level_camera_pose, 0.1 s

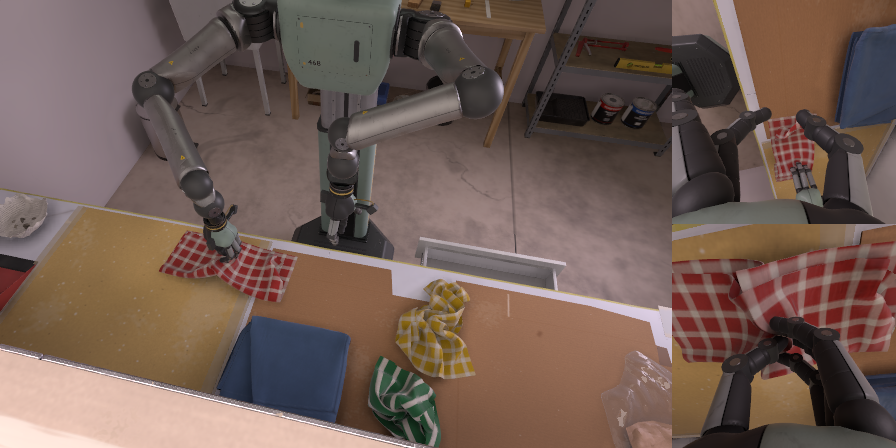R -321 1053 693, 0 100 0, 96 0 -28, 0, tips 0 -4 143, 23 -6 142, 0 13 147, -23 -6 142. L 11 917 668, -4 99 -17, -37 -17 -91, 28, tips 0 24 145, 23 -101 130, 0 -22 147, -23 -102 129. Base. Camera 1979, 0 79 61, 100 -1 0
R420763423500600500596500472000t500500500i500500500m500500500r500500500 L503729417496599483463483409028t500500500i500500500m500500500r500500500 B500500500

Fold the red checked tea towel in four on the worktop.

R420756423500600500596500472000t500518489i500497499m500484494r500499499 Lt500501500i500499499m500500501r500500501
